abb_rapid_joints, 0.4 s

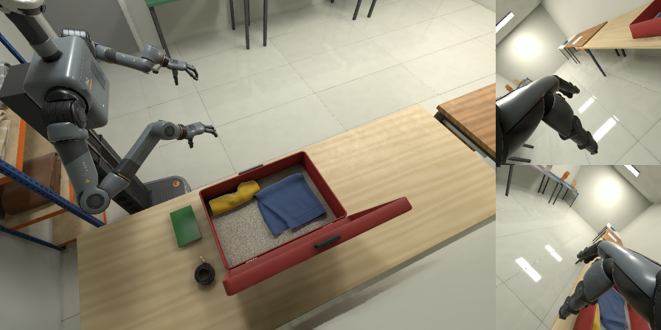R joints -6 51 -29 135 15 -56 34, 468 -169 267, 16 6 -98, 92 35 17, 96, tips 17 -13 122, 29 104 124, 6 106 125, -18 107 121. L joints -21 55 -16 137 10 -53 45, 452 271 263, 17 -1 -98, -98 7 -17, 96, tips 17 13 122, 29 -105 124, 6 -107 124, -18 -107 121. Torso joints 848. Base. Camera 527 -928 1172, 10 52 -85, 97 -26 -4
T_ROB_R: MoveAbsJ [-6.2,51.2,-29.0,135.5,14.9,-55.7,34.1], vmax, fine, tool0;
T_ROB_R: g_MoveTo 96.0;
T_ROB_R: Set_thumb [17.2,-12.6,122.0];
T_ROB_R: Set_index [28.9,104.5,124.0];
T_ROB_R: Set_middle [5.6,106.4,124.8];
T_ROB_R: Set_ring [-18.0,106.8,121.4];
T_ROB_L: MoveAbsJ [-21.2,55.1,-15.8,136.5,10.1,-52.9,44.7], vmax, fine, tool0;
T_ROB_L: g_MoveTo 96.0;
T_ROB_L: Set_thumb [17.3,12.5,122.0];
T_ROB_L: Set_index [28.9,-104.6,124.0];
T_ROB_L: Set_middle [5.6,-106.8,124.3];
T_ROB_L: Set_ring [-18.0,-107.2,121.0];
Set_torso [848.4];
Set_base [0.0,0.0,0.0];

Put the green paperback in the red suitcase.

T_ROB_R: MoveAbsJ [-5.4,51.1,-29.1,134.7,15.4,-55.6,33.9], vmax, fine, tool0;
T_ROB_R: Set_thumb [16.9,-12.3,122.3];
T_ROB_R: Set_index [29.0,106.1,123.8];
T_ROB_R: Set_middle [5.6,106.5,124.8];
T_ROB_R: Set_ring [-17.8,105.9,121.5];
T_ROB_L: MoveAbsJ [-20.1,55.1,-16.3,135.8,10.6,-53.3,44.7], vmax, fine, tool0;
T_ROB_L: Set_thumb [17.4,12.7,122.2];
T_ROB_L: Set_index [29.0,-106.3,123.8];
T_ROB_L: Set_middle [5.6,-106.3,124.3];
T_ROB_L: Set_ring [-17.9,-106.4,121.1];
Set_base [35.2,-0.1,-0.2];
